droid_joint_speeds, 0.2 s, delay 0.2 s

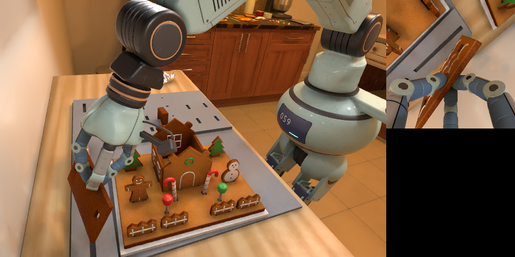R joints -16 53 61 -5 37 0, 725 197 141, 40 8 -91, 86 30 41, 6, tips 0 -14 146, 8 5 144, -8 5 144. Torso joints 311. Base. Camera 706 514 447, -36 -75 -55, -92 37 10

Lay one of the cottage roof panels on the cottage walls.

[-0.15, -0.46, 0.77, -1.27, -0.41, -0.08, 1.00, 0.000, 0.000, 0.000, 0.000, 0.000, 0.000, -0.005, -0.005, 0.003, 0.000, 0.000, 0.000, 0.00]
